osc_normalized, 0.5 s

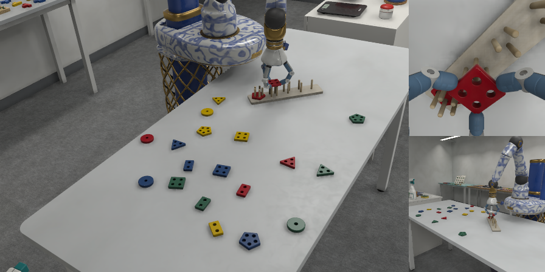R 371 -30 59, -1 -1 -100, 96 -28 -1, 47, tips 0 -31 136, 27 16 134, -28 15 134. Base. Camera 1299 -1120 833, -64 51 -57, 66 75 -7

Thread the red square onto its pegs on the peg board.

[-0.006, 0.007, -0.075, 0.000, 0.000, 0.000, 0.55, 0.000, 0.000, 0.000, 0.000, 0.000, 0.000, 0.000, 0.000, 0.000, 0.000, 0.000, 0.000]
